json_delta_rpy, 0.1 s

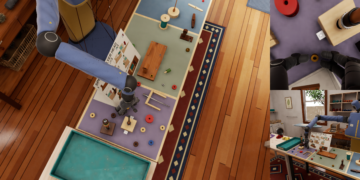R 892 -496 14, 1 0 -100, -30 -95 0, 31, tips 0 -28 159, 15 26 160, -15 26 160. Base. Camera 1157 -827 1430, -20 30 -93, 78 63 3

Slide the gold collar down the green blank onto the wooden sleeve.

{"arm": {"position": {"x": -0.2, "y": 0.1, "z": -2.3}}}
